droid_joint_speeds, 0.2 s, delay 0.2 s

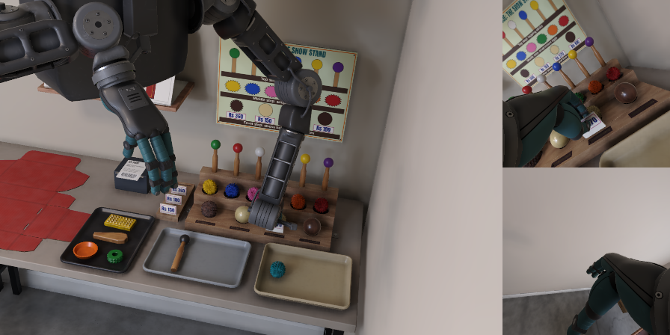R joints 94 68 -76 139 -110 89 -110, 422 -200 668, 0 0 -100, 100 0 0, 96, tips 15 -12 123, 21 106 124, 4 106 125, -13 107 122. L joints 30 42 -107 75 -130 87 9, 148 431 83, -19 26 -95, 55 -77 -33, 1, tips 15 -50 120, 20 -64 125, 4 -66 126, -10 -40 66. Torso joints 660. Base. Camera 1092 -641 1170, -60 60 -53, 68 73 7

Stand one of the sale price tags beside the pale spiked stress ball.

[0.00, 0.00, 0.00, 0.00, 0.00, 0.00, 0.00, 0.00, 0.000, 0.000, 0.000, 0.000, 0.000, 0.000, 0.000, 0.000, 0.000, 0.000, 0.000, 0.000, 0.00, 0.00, 0.00, 0.00, 0.00, 0.00, 0.00, 1.00, 0.000, 0.000, 0.000, 0.000, 0.000, 0.000, 0.000, 0.000, 0.000, 0.000, 0.000, 0.000, 0.000, 0.000, 0.000, 0.00]
